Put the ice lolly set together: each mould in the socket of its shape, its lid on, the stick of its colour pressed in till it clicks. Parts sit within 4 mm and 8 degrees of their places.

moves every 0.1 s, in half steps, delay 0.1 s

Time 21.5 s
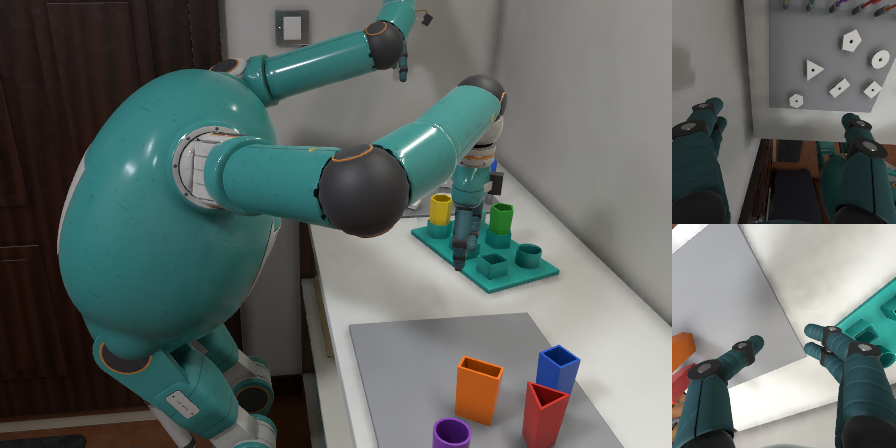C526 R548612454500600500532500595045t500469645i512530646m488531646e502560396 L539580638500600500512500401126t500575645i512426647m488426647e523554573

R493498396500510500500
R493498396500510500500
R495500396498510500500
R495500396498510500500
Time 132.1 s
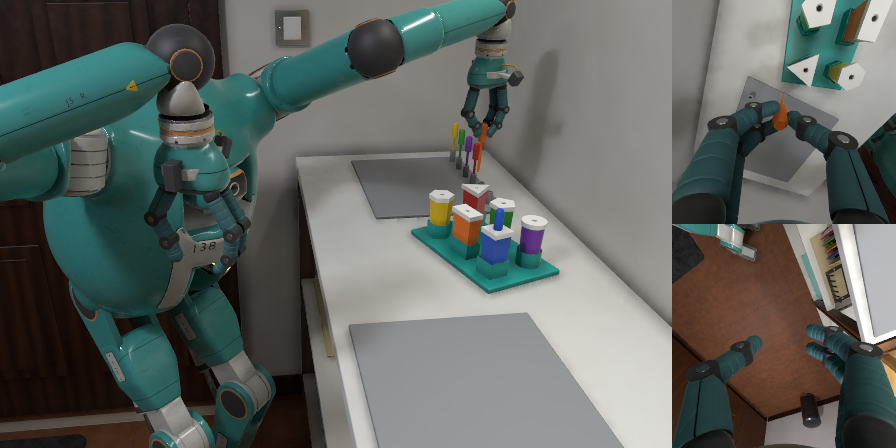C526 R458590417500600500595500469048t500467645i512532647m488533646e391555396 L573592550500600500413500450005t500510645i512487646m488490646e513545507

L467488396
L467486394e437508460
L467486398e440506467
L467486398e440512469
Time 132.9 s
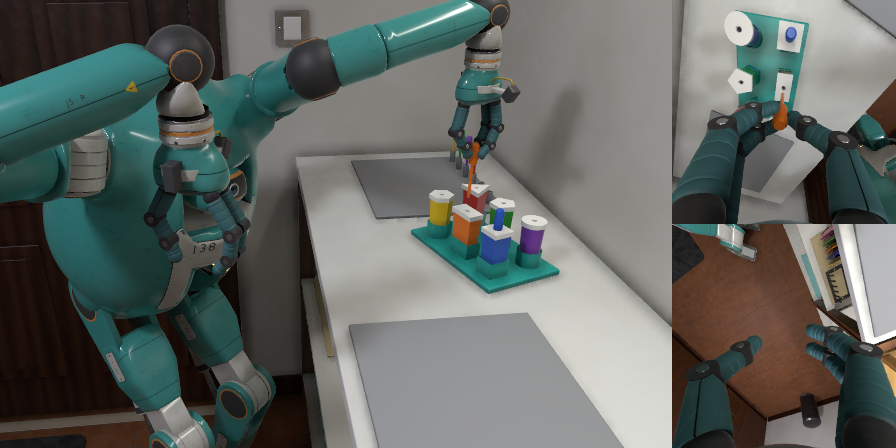C526 R458590417500600500595500469048t500467645i512532647m488533646e391555396 L561591513500600501413500450005t500510645i512487646m488490646e491549494

hold
hold
hold
hold
L500508502500500498500
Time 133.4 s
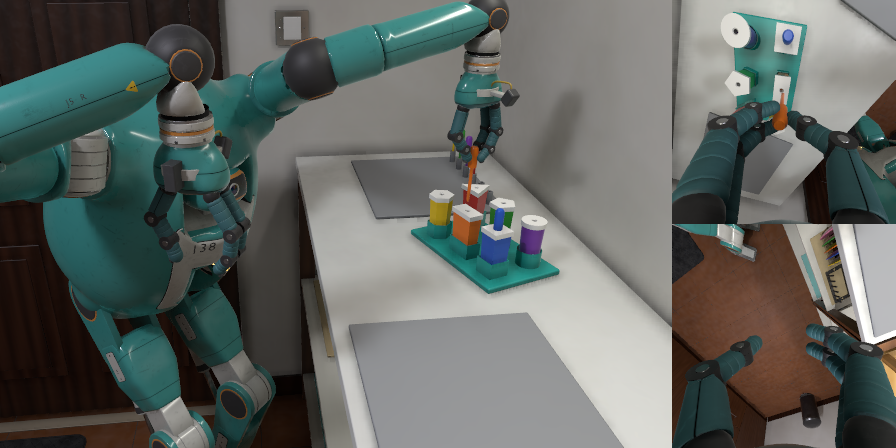C526 R458590417500600500595500469048t500467645i512532647m488533646e391555396 L561591513500600500413500450005t500510645i512487646m488490646e491549494

L502516502
L502520502501500496500
L502520502
L500520502
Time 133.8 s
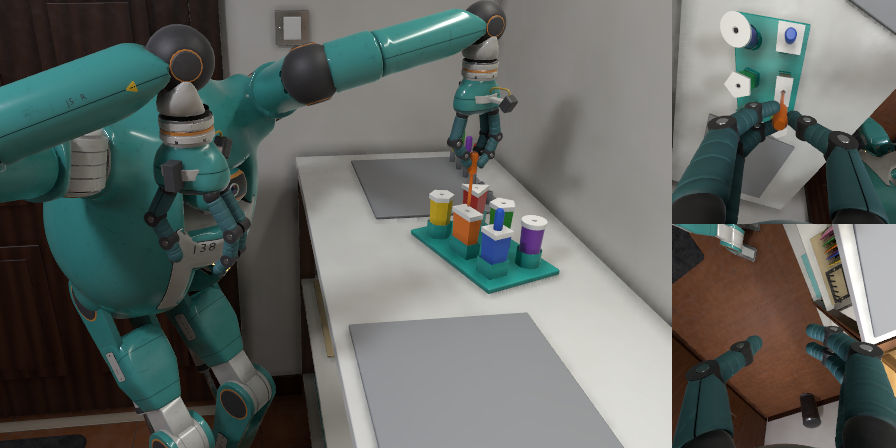C526 R458590417500600500595500469048t500467645i512532647m488533646e391555396 L561595514502600501413502450005t500510645i512487646m488490646e490552493

L500520500
L500530500
L500540500
L500548500
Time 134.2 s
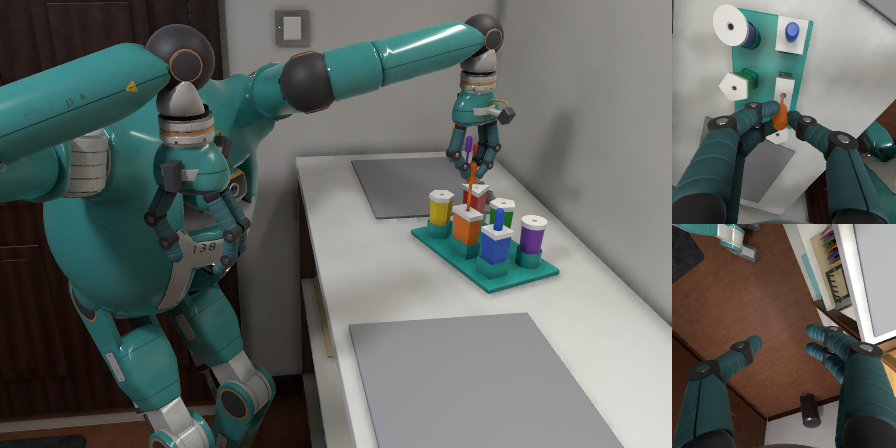C526 R458590417500600500595500469048t500467645i512532647m488533646e391555396 L561602514502600501414502450005t500510645i512487646m488490646e490556492

L500550500
L500544500e499516496
L500536498
L500528500
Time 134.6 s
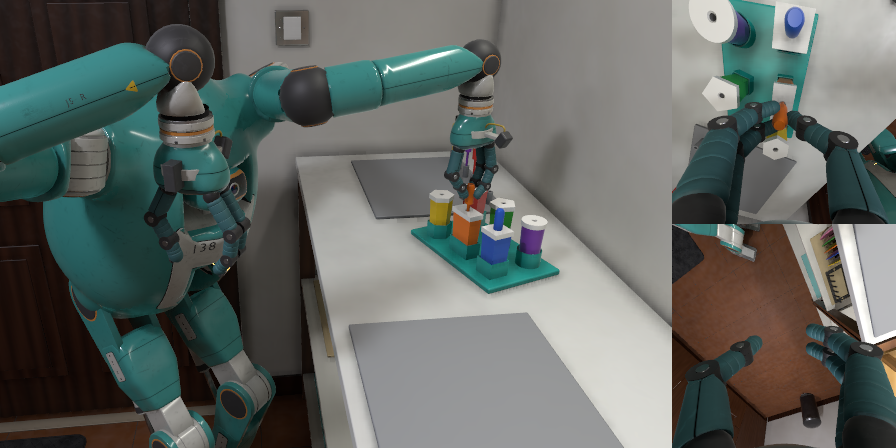C526 R458590417500600500595500469048t500467645i512532647m488533646e390555396 L561611514502600500414502450005t500510645i512487646m488490646e489560491

L500522500
L500510500498500498500
hold
L500506500
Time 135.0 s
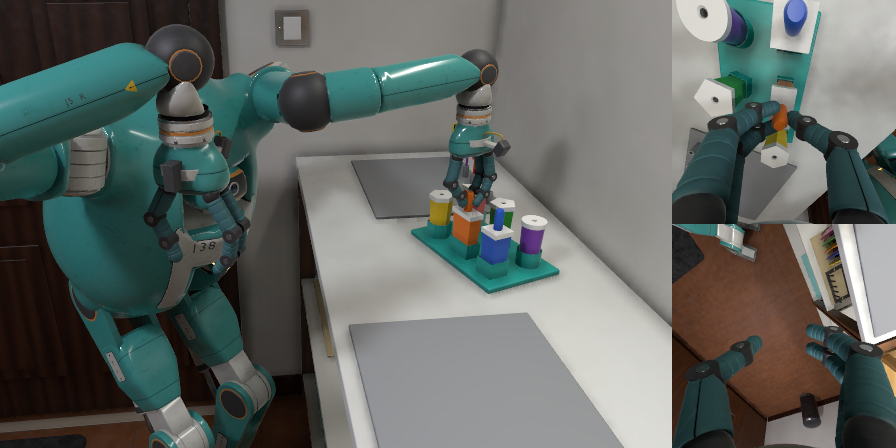C526 R458590417500600500595500469048t500467645i512532647m488533646e390555396 L561613514503600500414503450004t500510645i512488646m488490646e489561490

hold
Lt500493497i500507497m500506497
Lt500498499i500502499m500502499
L500504500t500501500i500499500m500499500
L500502500t500502500i500498500m500498500
Lt500503500i500497500m500497500
L500500500t500504500i500495500m500495500
L500498500t500510500i500489500m500488500
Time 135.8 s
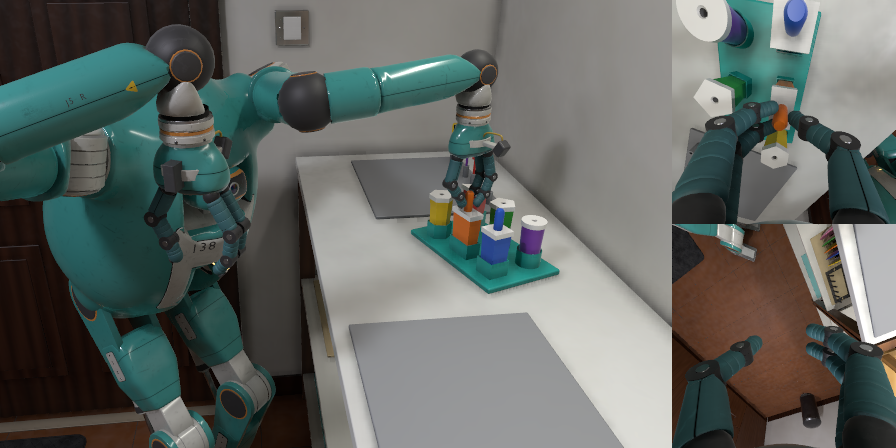C526 R458590417500600500595500469048t500467645i512532647m488533646e391555396 L561614514503600500414503450010t500514645i512485646m488487646e489561490

L500496500i500492500m500490500
L500490500i500496500m500494500
L500464500
L501436506
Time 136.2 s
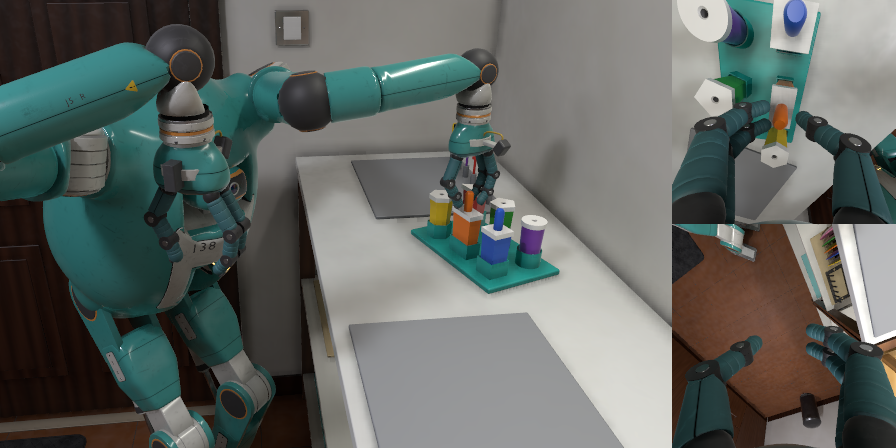C526 R458590417500600500595500469048t500467645i512532647m488533646e391555396 L561612514503600500414502450028t500523645i512477646m488477646e489560491

L509440534
L517462565502500502500e537466522
L524486586e549472527
L526502597500500502500e556478531
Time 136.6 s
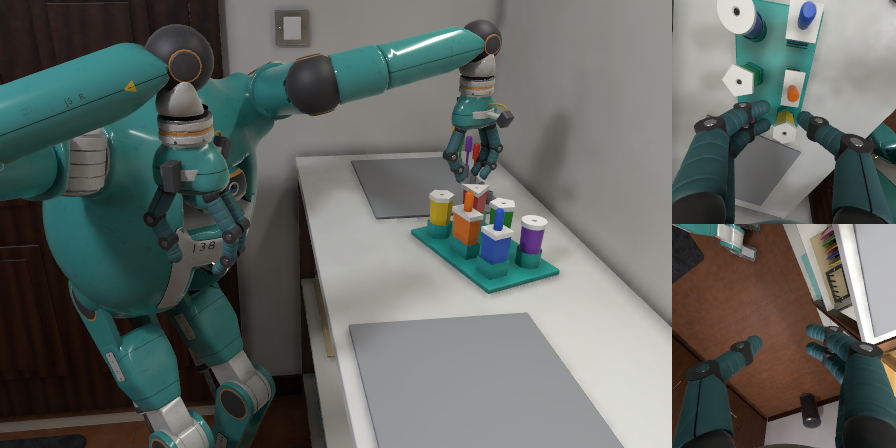C526 R458590417500600500595500469048t500467645i512532647m488533646e390554396 L564601524503600500413502450028t500523645i512477646m488477646e496552495

L525512601
L527508601
L527506601
L527508601502500502500e563484550
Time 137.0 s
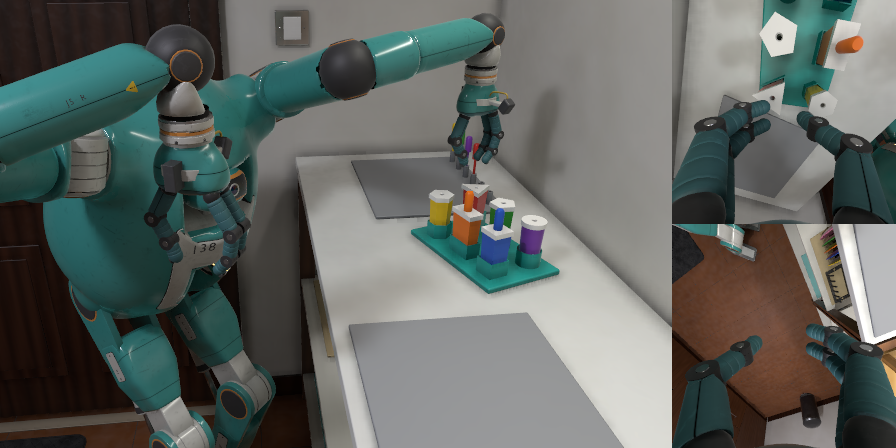C526 R458590417500600500595500469048t500467645i512532647m488533646e391555396 L570602546502600500414501450028t500523645i512477646m488477646e510550503

L526506599e563484556
L527504601
L525508603
L527504601500500500500
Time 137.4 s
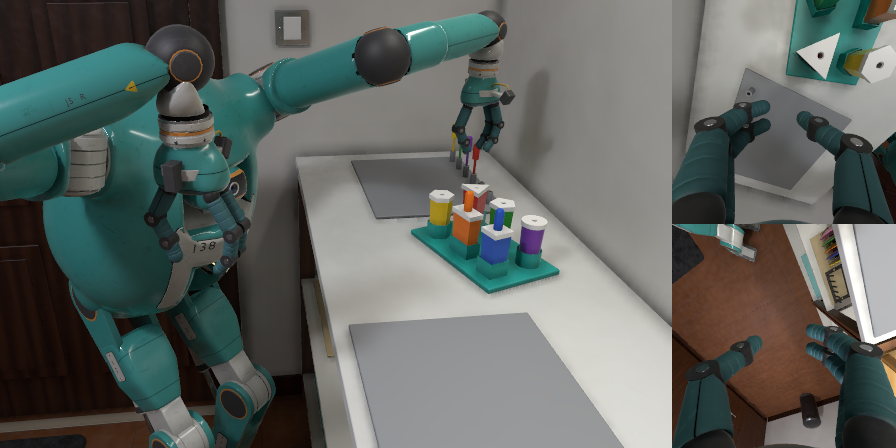C526 R458591417500600500595500469048t500467645i512532647m488533646e390555396 L576604568500600500413500450028t500523645i512477646m488477646e524548517

L527504601e555494577
L526506599e549496578
L526506597502500500500e545504577
L523508588e539508575
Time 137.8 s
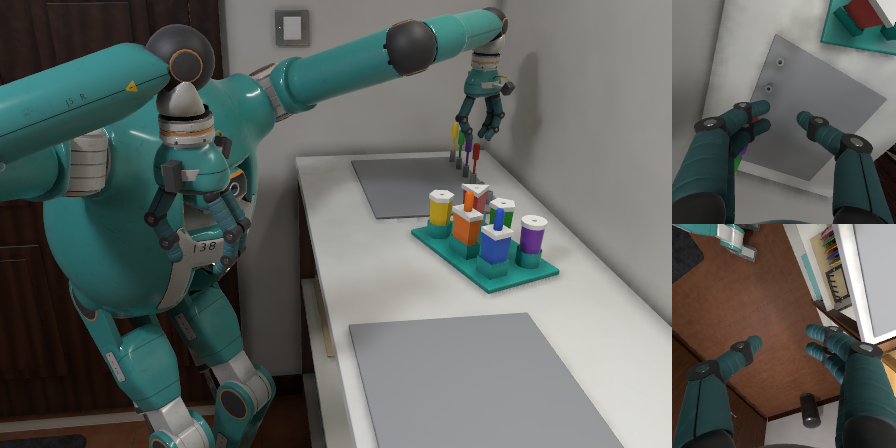C526 R458590417500600500595500469048t500467645i512532647m488533646e390555396 L582605590500600500413500450028t500523645i512477646m488477646e536547534

L517518563500500500500e526506556
L509524534500500500500e516510531
L504516515
hold
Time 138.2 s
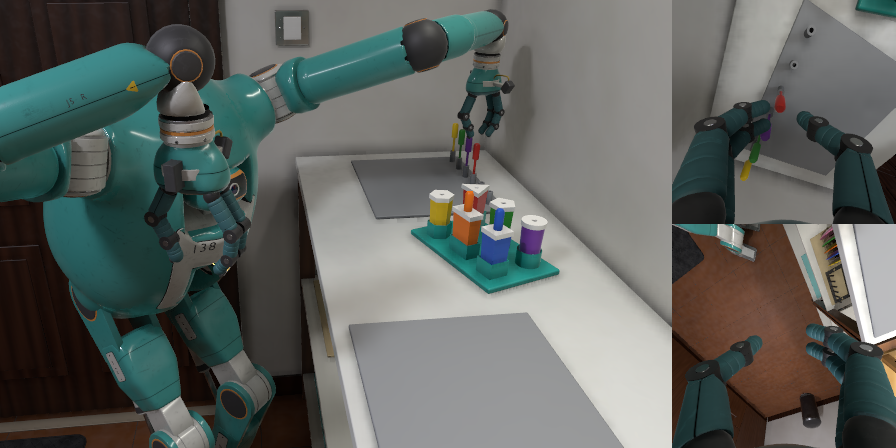C526 R458590417500600500595500469048t500467645i512532647m488533646e391555396 L585608602499600500413499450028t500523645i512477646m488477646e540549543

hold
hold
hold
L498520498
L498538498
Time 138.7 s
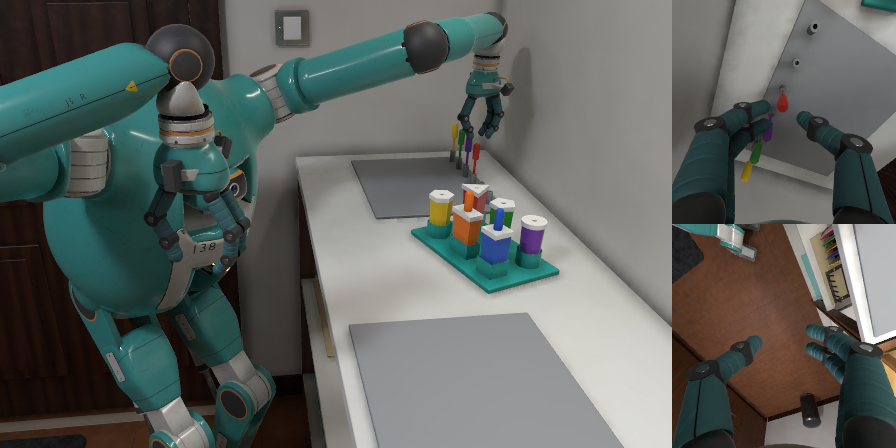C526 R458590417500600500595500469048t500467645i512532647m488533646e391555396 L585609602499600500413500450028t500523645i512477646m488477646e540550542

L500540500
L500534500
L500526498498500498500
L500520500
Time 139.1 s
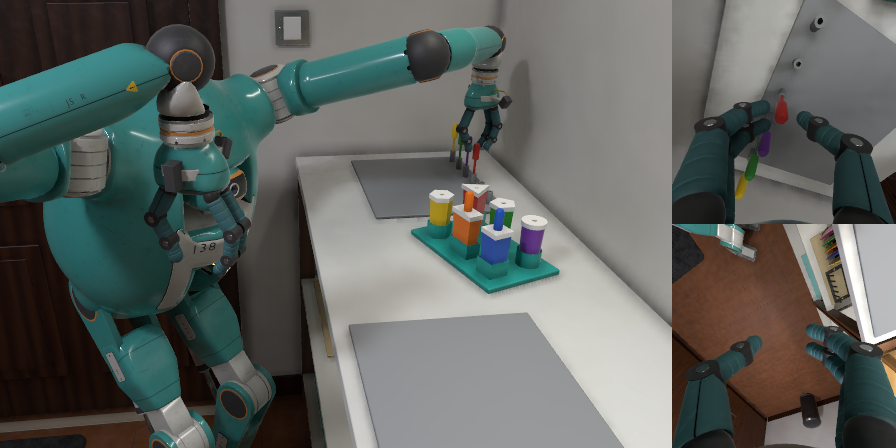C526 R458590417500600500595500469048t500467645i512532647m488533646e391555396 L585618602499600500413500450028t500523645i512477646m488477646e541554541

hold
L500504500
hold
hold
Lt500497500i500503500m500503500
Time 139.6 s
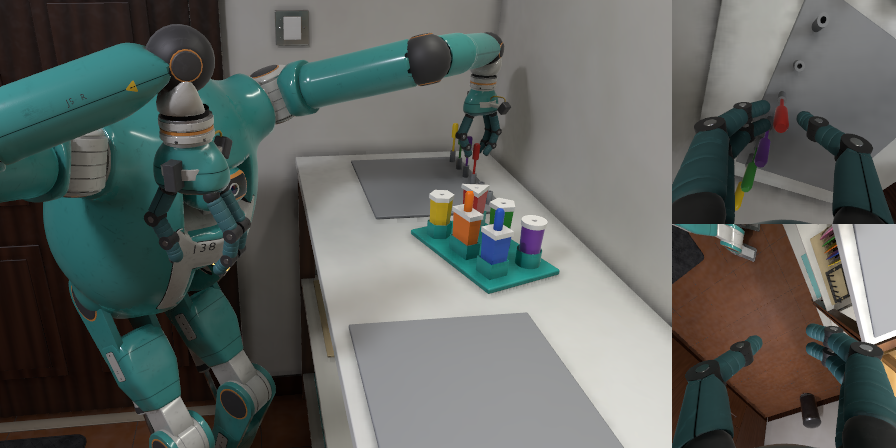C526 R458590417500600500595500469048t500467645i512532647m488533646e391555396 L585620602500600500413500450028t500523645i512477646m488477646e541555541

Li500504500m500504500
Lt500496501
Lt500496500i500504500m500504500
Lt500496500i500504500m500504500
Lt500495500i500504500m500504500
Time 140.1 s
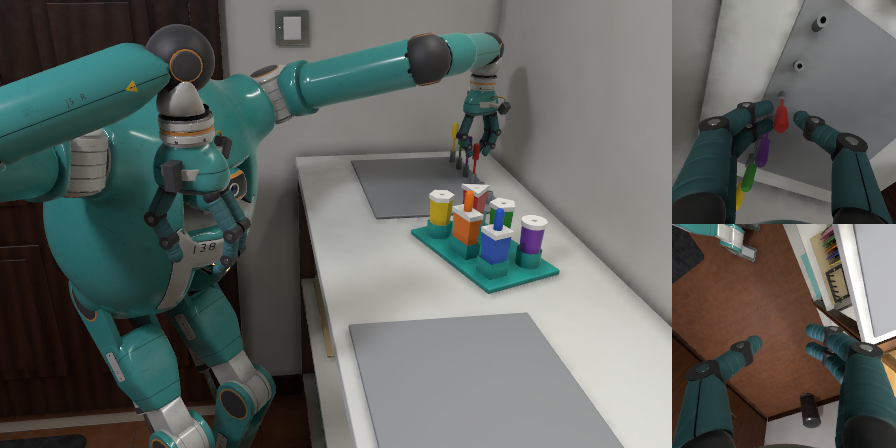C526 R458590417500600500595500469048t500467645i512532647m488533646e391555396 L585620602500600500413500450019t500518645i512482646m488482646e541555541

Lt500496500i500504500m500504500
Lt500496500i500504500m500504500
Lt500496500i500504500m500504500
Lt500496500i500504500m500504500
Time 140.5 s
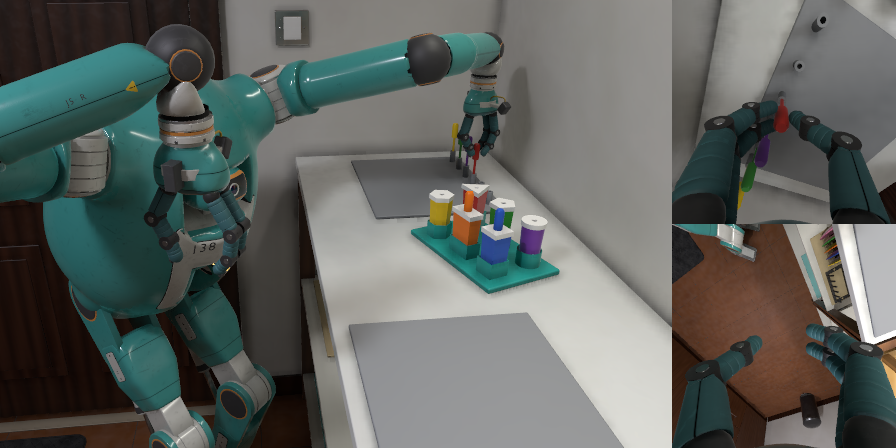C526 R458590417500600500595500469048t500467645i512532647m488533646e391555396 L585619602500600500413500450010t500513645i512486646m488486646e541555541

L500496500t500501500i500504500m500499500
L500474500i500504500
L498448498t500495498i500501499m500503499e490468502
L493434479t500490496i500503498m500507498
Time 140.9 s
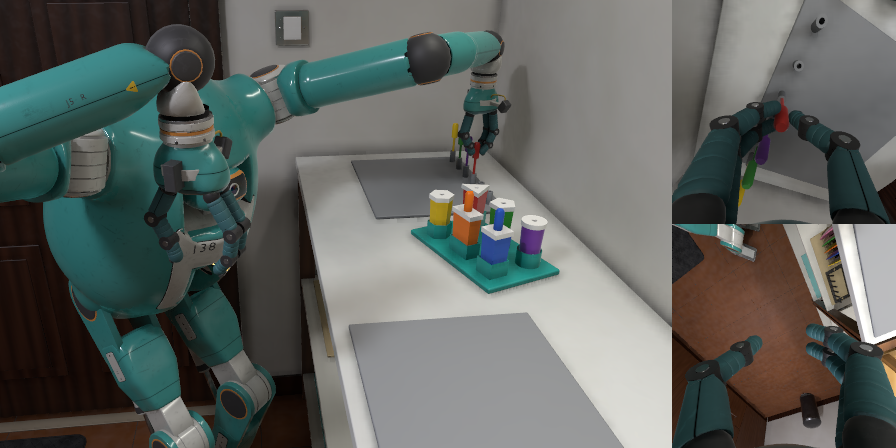C526 R458590417500600500595500469048t500467645i512532647m488533646e391555396 L585616602500600500413500450009t500514646i512490647m488486647e540551541

L488432456t500491497i500502499m500506498
L486448431t500492497i500504498m500507497
L483462413i500505498m500508497
L480470404e454488428
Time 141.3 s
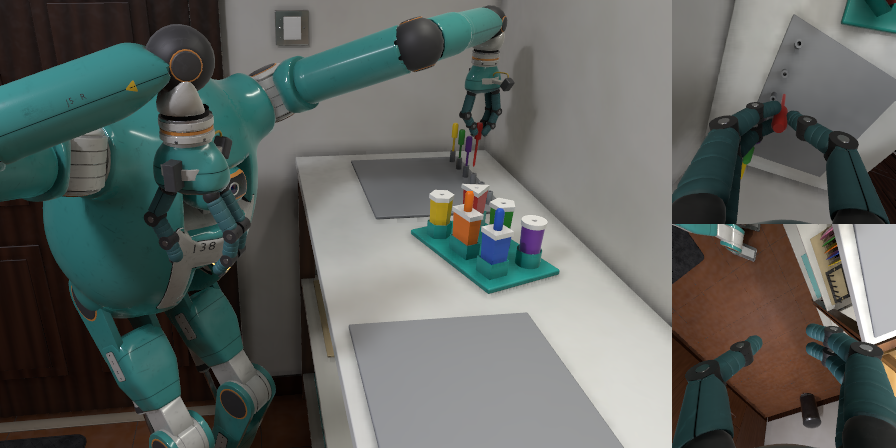C526 R458590417499600500595500469048t500467645i512532647m488533646e391555396 L582603590501600500413500450005t500511645i512489646m488487646e533546530

L480470404e451488434
L480470404500500502500e447492436
L480470406e448496442
L480470404e445496445
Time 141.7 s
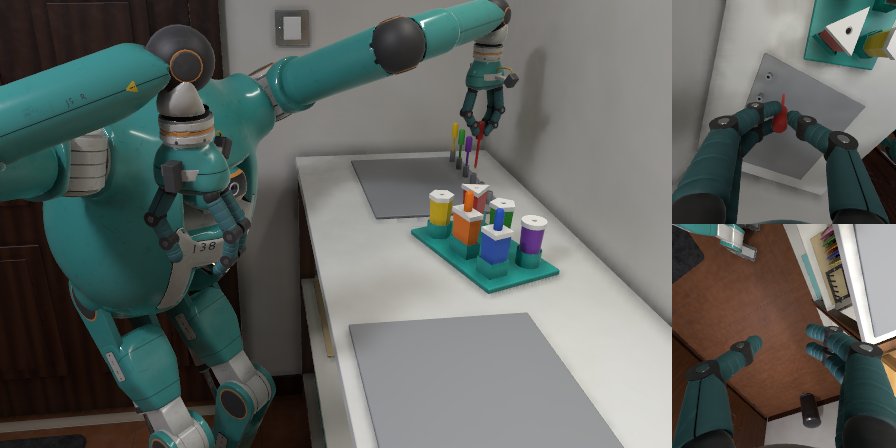C526 R458590417499600500595500469048t500467645i512532647m488533646e391555396 L577596569500600500413500450005t500511645i512489646m488487646e522544516

L480470404e447496452
L481472408e452500458
L482476416e455500465
L487494439500500500500
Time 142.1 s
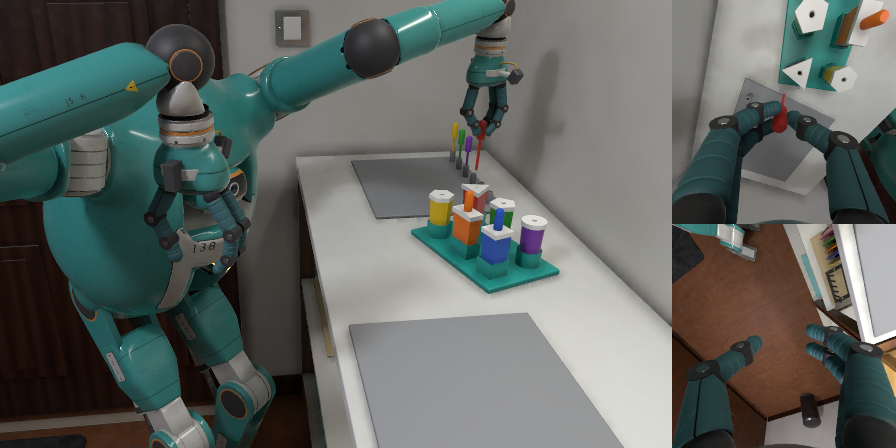C526 R458590417500600500595500469048t500467645i512532647m488533646e391555396 L573590548500600500413500450005t500511645i512489646m488487646e511544507

L493512465
L498514484
hold
hold
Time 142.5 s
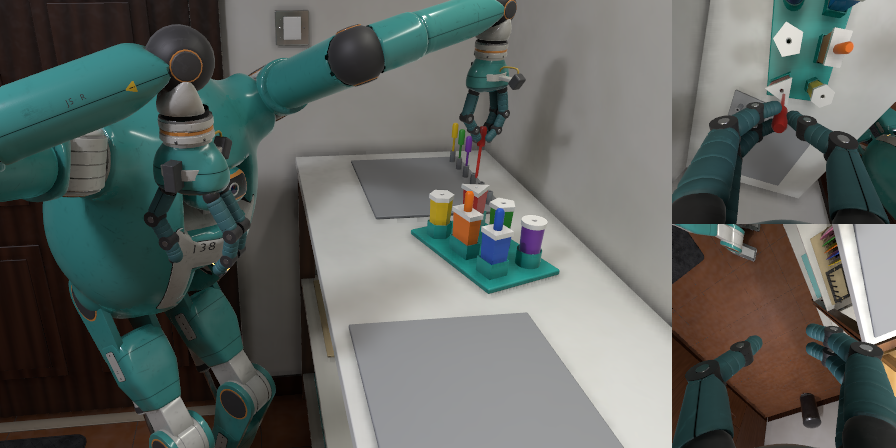C526 R458590417500600500595500469048t500467645i512532647m488533646e391555396 L572591541500600500413500450005t500511645i512489646m488487646e508546504

hold
hold
L500508502502500498500
L500518502503500496500
L500522500503500494500
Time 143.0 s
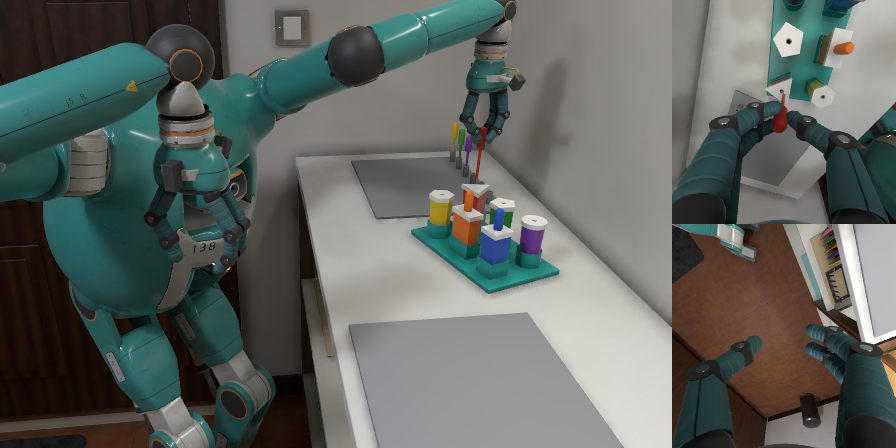C526 R458590417500600500595500469048t500467645i512532647m488533646e391555396 L571593542501600501413501450005t500511645i512489646m488487646e508547503

L500520500503500494500
L500518500
L500522500
L502532500
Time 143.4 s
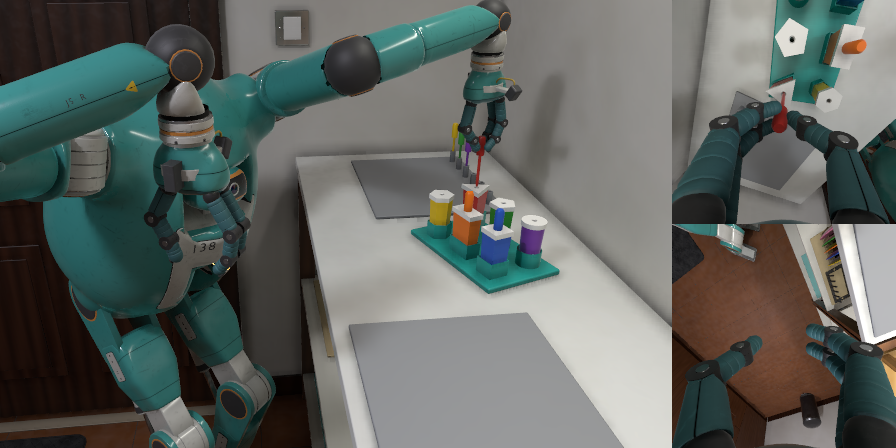C526 R458590417500600500595500469048t500467645i512532647m488533646e391555396 L572597542504600503414504450005t500511645i512489646m488487646e507551501

L500540500
L500546500
L500550500e503522494
L500544500e501514496
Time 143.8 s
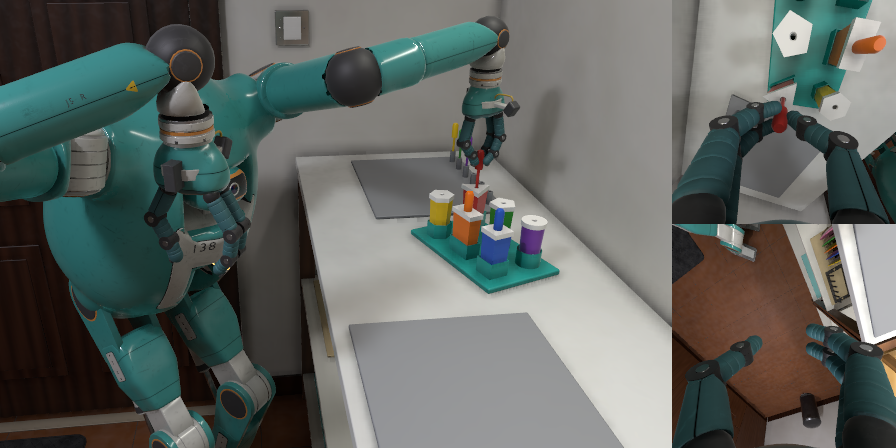C526 R458590417500600500595500469048t500467645i512532647m488533646e391555396 L572606542503600503414504450005t500511645i512489646m488487646e507556500

L500536500
L500528500
L500522500
L500510500
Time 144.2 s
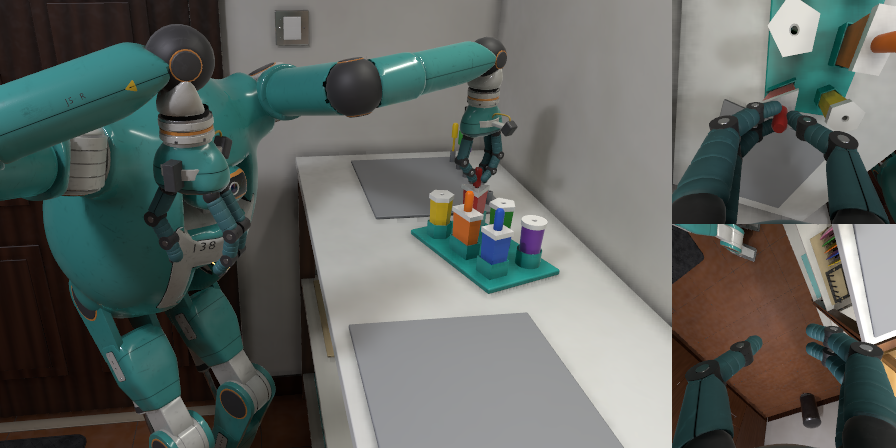C526 R458590417500600500595500469048t500467645i512532647m488533646e390555396 L572614542504600502414504450005t500511645i512489646m488487646e508558499

Lm500509497
Lt500492497i500506498m500510496
Lt500491496i500507497m500511496
Lt500493497i500505498m500508497
Lt500498499i500501499m500503499
L500504500t500501500i500499500m500499500
L500502500t500502500i500497500m500498500
Lt500503500i500496500m500496500
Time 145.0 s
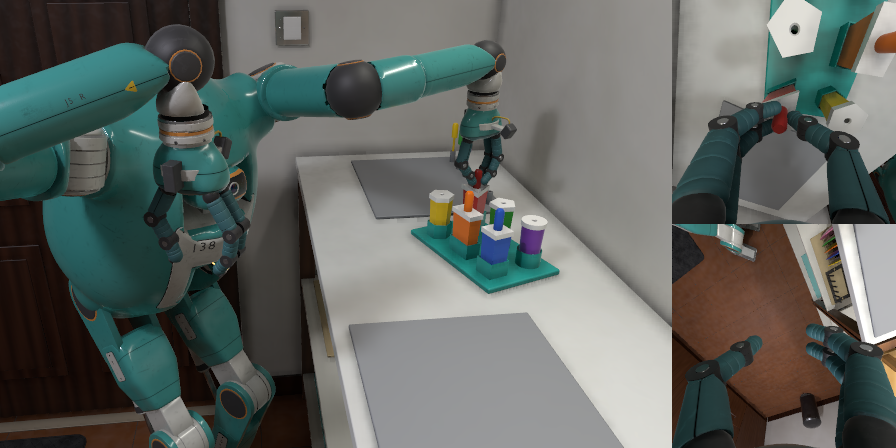C526 R458590417500600500595500469048t500467645i512532647m488533646e390555396 L572614542504600503414505450008t500512645i512489645m488486646e508559499

L500500500t500504500i500495500m500495500
L500496500t500510500i500489501m500490500
Li500492501m500494500
L500492500
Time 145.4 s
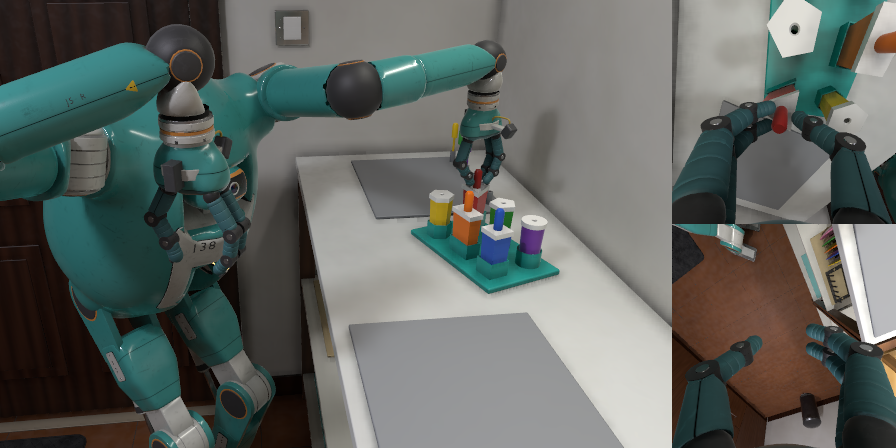C526 R458590417500600500595500469048t500467645i512532647m488533646e390555396 L572614542504600503414504450025t500521645i512480646m488478646e508558499

L500464500
L501438504
L504440531
L505460561500500502500
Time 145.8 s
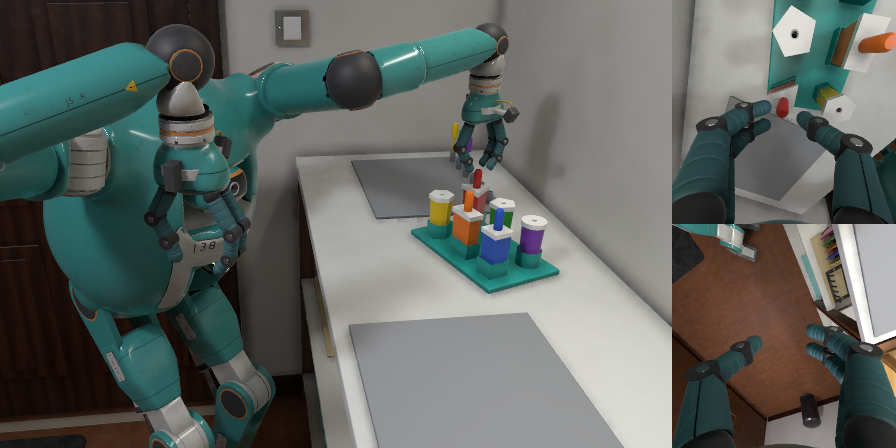C526 R458590417500600500595500469048t500467645i512532647m488533646e390555396 L572603544504600503414505450028t500523645i512478646m488478646e509553501

L508482584e544470543
L512500597e553478550
L511510603500500502500e557486555
L511510605500500502500
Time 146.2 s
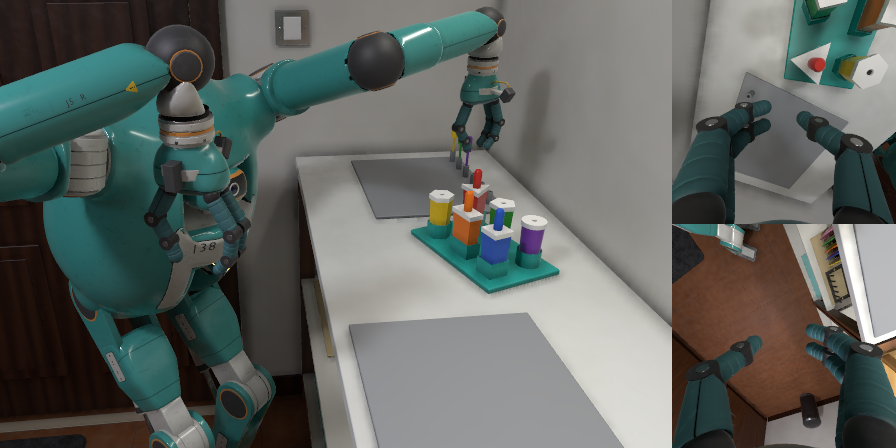C526 R458590417500600500595500469048t500467645i512532647m488533646e391555396 L574602565502600502414503450028t500523645i512478646m488478646e520548512

L511508601
L511506601500500500500
L509506602
L511506603500500500500e545490579
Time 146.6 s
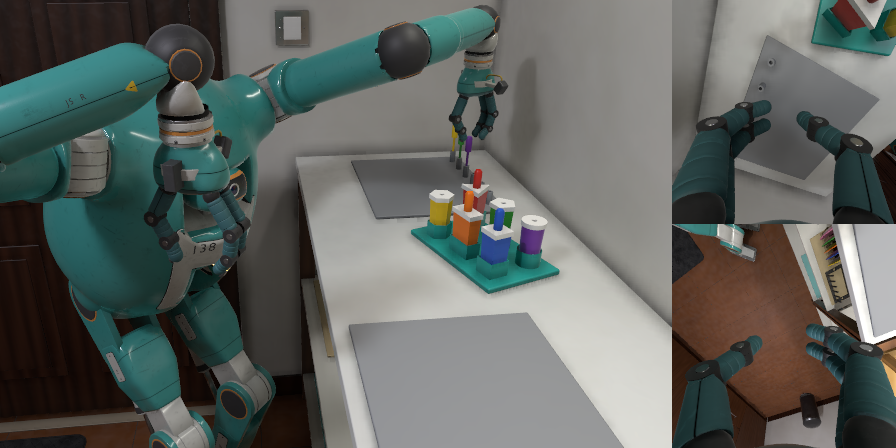C526 R458590417500600500595500469048t500467645i512532647m488533646e391555396 L576603587501600501414502450028t500523645i512478646m488478646e531547527

L511506601500500502500
L511506601
L511506601500500500500
L511506603500500500500
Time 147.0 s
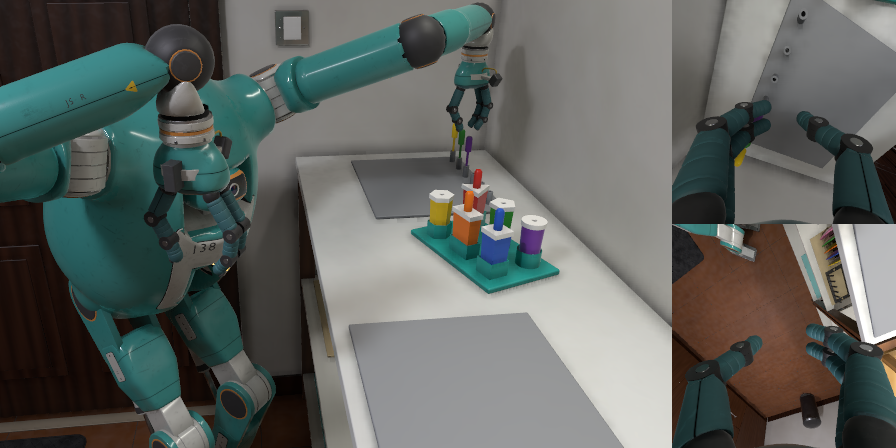C526 R458590417500600500595500469048t500467645i512532647m488533646e391555396 L579604609500600500414500450028t500523645i512478646m488478646e540547546

L510506598e521502592
L507508588500500500500
L505516561
L505524535
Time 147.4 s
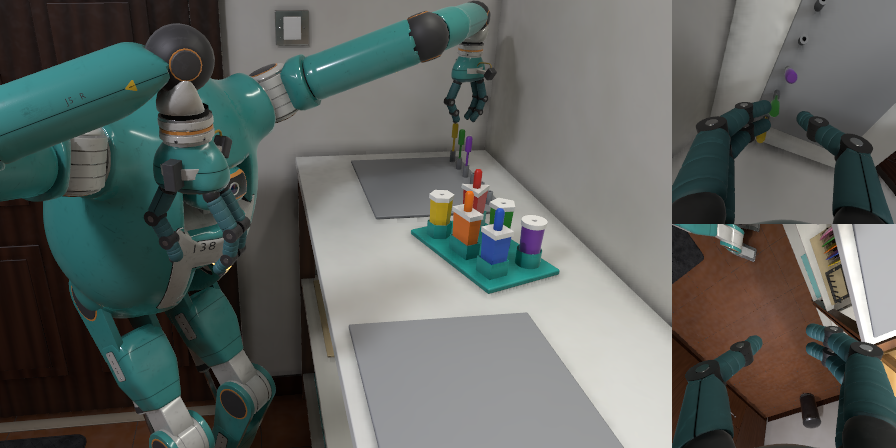C526 R458590417500600500595500469048t500467645i512532647m488533646e391555396 L581607628499600500413499450028t500523645i512478646m488478646e544549564

L504518515
hold
L500500500500500500500
hold
hold
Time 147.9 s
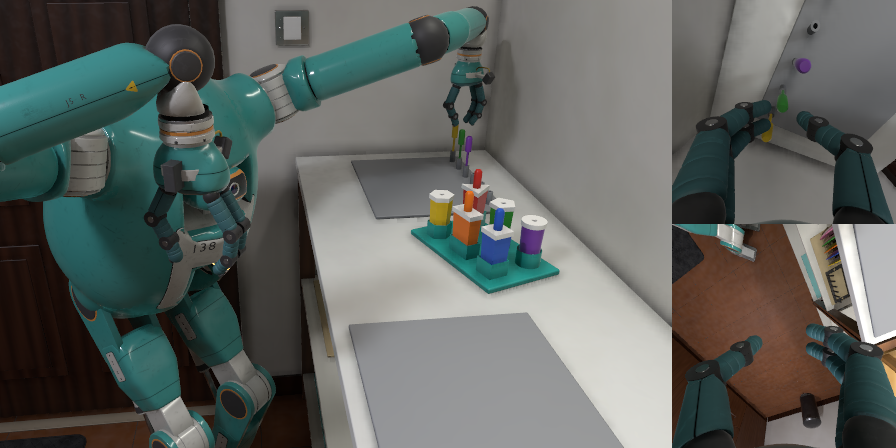C526 R458590417500600500595500469048t500467645i512532647m488533646e391555396 L581609630500600500413500450028t500523645i512478646m488478646e544550565

L499518496
L499534494
L499536496
L500530500
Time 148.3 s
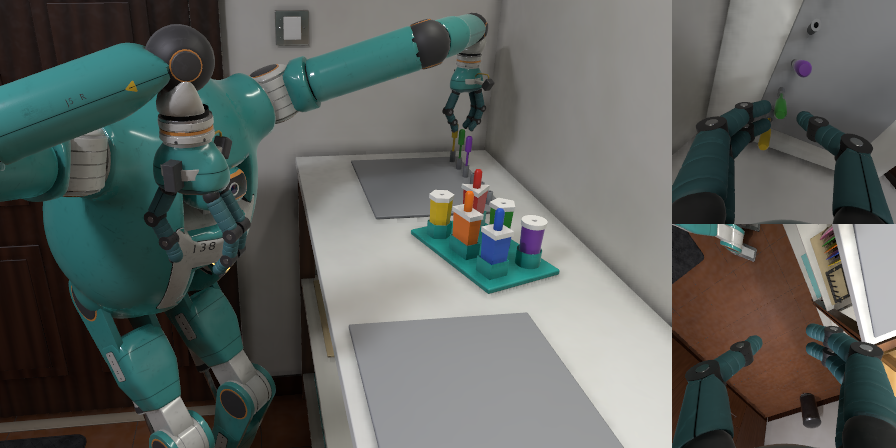C526 R458590417500600500595500469048t500467645i512532647m488533646e391555396 L581615629500600500413500450028t500523645i512478646m488478646e545552564

L500524500
L500518500
L500508500
L500502500
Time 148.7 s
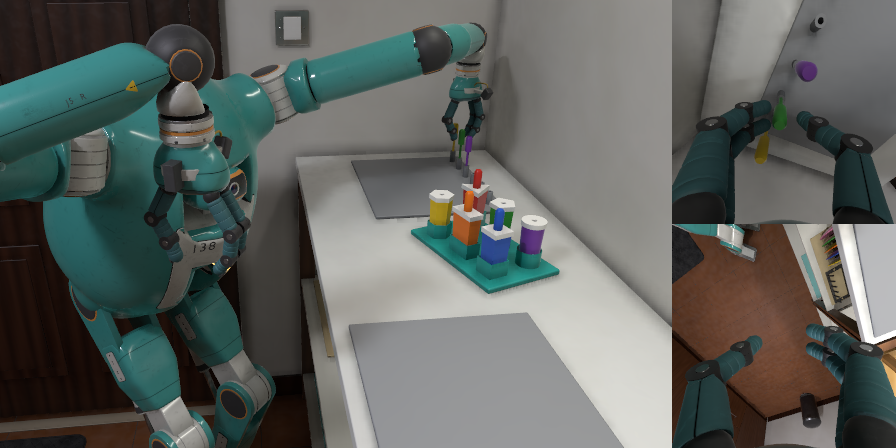C526 R458590417500600500595500469048t500467645i512532647m488533646e391555396 L581618629500600500413500450028t500523645i512478646m488478646e546554564

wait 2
Lt500497500i500504500m500504500
hold
Lt500497500i500504500m500504500
Lt500497500i500504500m500504500
Lt500497500i500504500m500504500
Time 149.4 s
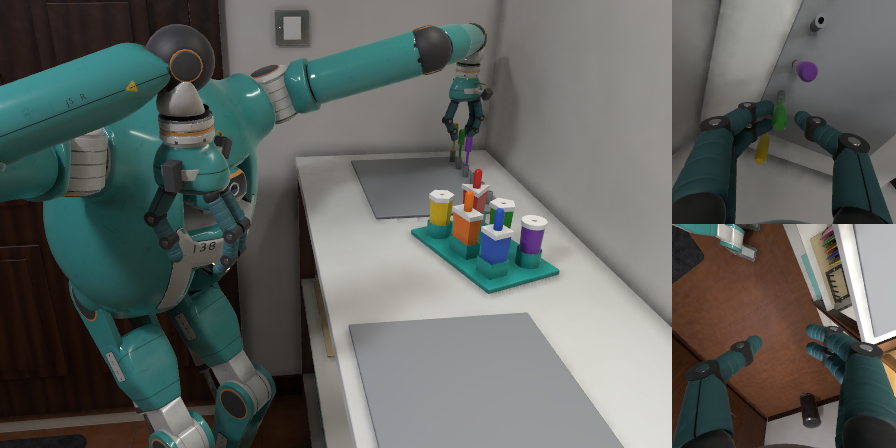C526 R458590417500600500595500469048t500467645i512532647m488533646e391555396 L581618629500600500413500450021t500520645i512482646m488481646e546554564

Lt500497500i500504500m500504500
Lt500497500i500504500m500504500
Lt500497500i500504500m500504500
Lt500497500i500504500m500504500
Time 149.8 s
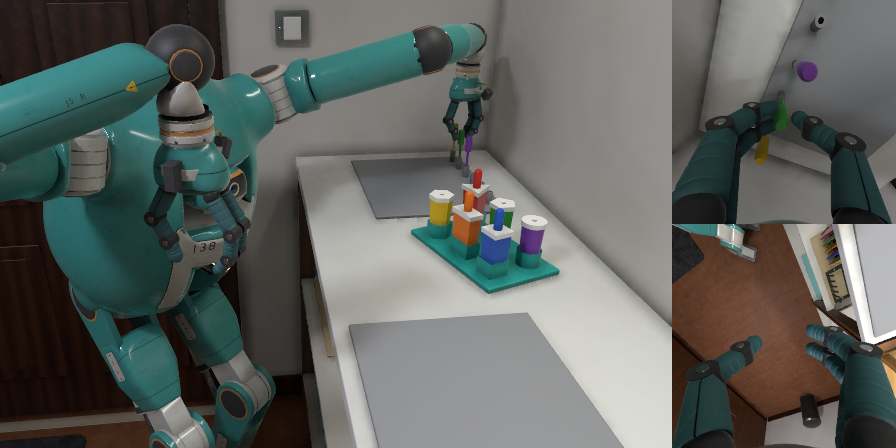C526 R458590417500600500595500469048t500467645i512532647m488533646e391555396 L581618629500600500413500450012t500516645i512487646m488486646e546554564

Lt500497500i500504500m500504500
Lt500501500i500505500m500504500
Lt500501500i500501500m500501500
Lt500495498i500503498m500503498
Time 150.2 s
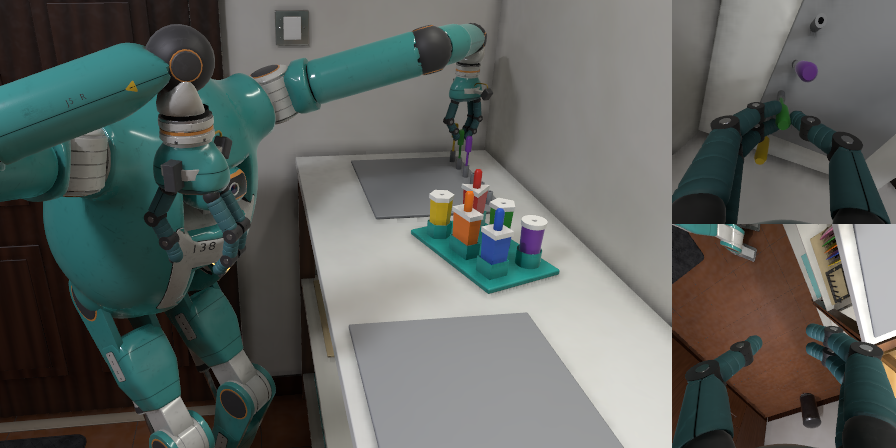C526 R458590417500600500595500469048t500467645i512532647m488533646e391555396 L581618629500600500413500450009t500516645i512490647m488489647e546554564

Lt500490496i500505497m500505497
Lt500488496i500507497m500507497
Lm500507497
L500484500i500507497m500508497e496488501
